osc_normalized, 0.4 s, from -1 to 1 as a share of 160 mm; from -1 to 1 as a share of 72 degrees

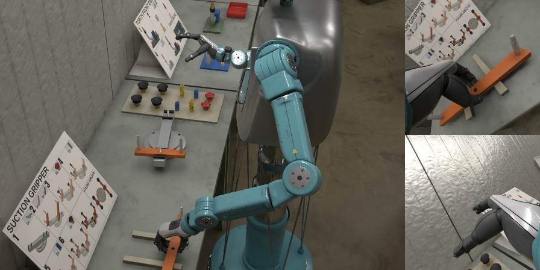R 402 -314 1100, 88 46 -9, 46 -81 38, 96, tips 15 -12 123, 21 106 124, 4 106 125. L 277 483 872, 0 0 -100, -100 1 0, 27, tips 15 -25 125, 24 -67 126, 7 -67 126. Base. Camera 20 1511 2167, 13 -77 -63, -99 -17 1

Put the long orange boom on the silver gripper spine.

[0.000, 0.000, 0.000, 0.000, 0.000, 0.000, -1.00, 0.000, 0.000, 0.000, 0.000, 0.000, 0.000, 0.000, 0.000, 0.000, 0.002, -0.010, 0.109, 0.000, 0.001, -0.014, 0.79, 0.007, -0.068, -0.024, -0.004, 0.036, -0.011, -0.001, 0.029, -0.009, 0.000, 0.000, 0.000]
